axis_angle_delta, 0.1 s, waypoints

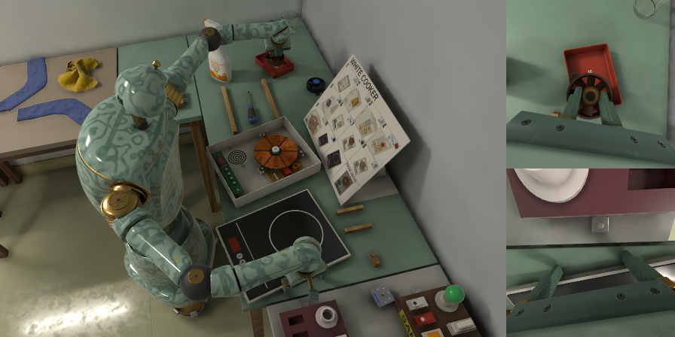R 634 -326 17, 4 -1 -100, -87 -49 -3, 110. L 478 714 103, -12 46 -88, 97 24 -1, 32. Base. Camera 570 -759 1159, -10 60 -79, 99 10 -5

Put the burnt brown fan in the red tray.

right position: 0.0 0.0 0.0
left position: -0.4 2.3 -1.2; rotation: 0.96 -0.16 -0.23 0.6; gripper: 2.2
base: 0.0 0.0 0.0
